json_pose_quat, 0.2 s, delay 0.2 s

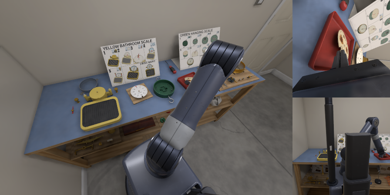R 353 -520 51, 62 -56 -55, 41 -36 84, 2. Base. Camera 5 114 675, 53 -31 -79, -51 -86 0
{"arm": {"position": [0.353, -0.520, 0.051], "rotation": [0.437, 0.802, 0.360, 0.190], "gripper": 0.002}, "base": [0.000, 0.000, 0.000]}

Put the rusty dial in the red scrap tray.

{"arm": {"position": [0.350, -0.517, 0.030], "rotation": [0.392, 0.825, 0.370, 0.170], "gripper": 0.000}}
